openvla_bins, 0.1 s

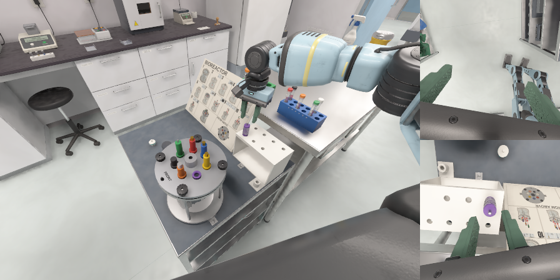R 141 -84 624, 0 70 72, -80 -43 41, 35. L -457 141 188, 0 69 72, 96 -20 19, 110. Base. Head -16 46. Camera 619, 0 -69 -72

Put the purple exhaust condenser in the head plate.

127 131 131 130 128 128 82 128 128 128 128 128 128 255 128 128 128 128 128
